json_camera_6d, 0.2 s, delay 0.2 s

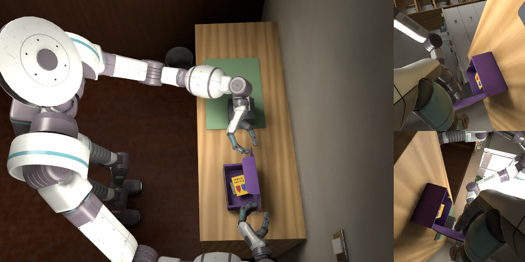R 243 318 1440, 49 -58 65, -86 -45 24, 32, tips 21 32 153, 30 83 155, 6 84 155. L 224 64 1558, 60 80 2, 77 -58 24, 31, tips 22 -33 152, 30 -84 154, 6 -85 154. Base. Camera 2393, -3 -42 -91
{"right": {"position": [0.243, 0.318, 1.440], "rotation": [-0.153, 0.675, 0.721, -0.859, -0.452, 0.240], "gripper": 0.032, "thumb": [0.021, 0.032, 0.153], "index": [0.030, 0.083, 0.155], "middle": [0.006, 0.084, 0.155]}, "left": {"position": [0.224, 0.064, 1.558], "rotation": [-0.207, 0.125, 0.970, 0.774, -0.585, 0.241], "gripper": 0.031, "thumb": [0.022, -0.033, 0.152], "index": [0.030, -0.084, 0.154], "middle": [0.006, -0.085, 0.154]}, "base": [0.000, 0.000, 0.000]}

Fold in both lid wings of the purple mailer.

{"right": {"position": [0.240, 0.297, 1.450], "rotation": [-0.154, 0.674, 0.722, -0.860, -0.452, 0.239], "gripper": 0.020, "thumb": [0.021, 0.037, 0.153], "index": [0.030, 0.075, 0.155], "middle": [0.006, 0.076, 0.155]}, "left": {"position": [0.224, 0.084, 1.548], "rotation": [-0.208, 0.126, 0.970, 0.775, -0.584, 0.242], "gripper": 0.022, "thumb": [0.022, -0.036, 0.153], "index": [0.030, -0.078, 0.154], "middle": [0.006, -0.078, 0.154]}, "base": [0.000, 0.000, 0.000]}
